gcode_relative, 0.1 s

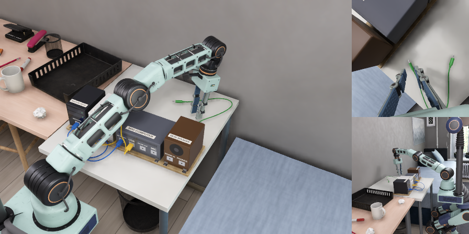R 625 -210 832, -14 9 -99, 54 84 0, 28. Base. Camera -449 -637 1815, 67 32 -66, 46 -89 4

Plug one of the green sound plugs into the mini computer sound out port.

G91 G1 X0.4 Y-0.2 Z-5.7 A-0.3 B-0.1 C1.4 S27.7
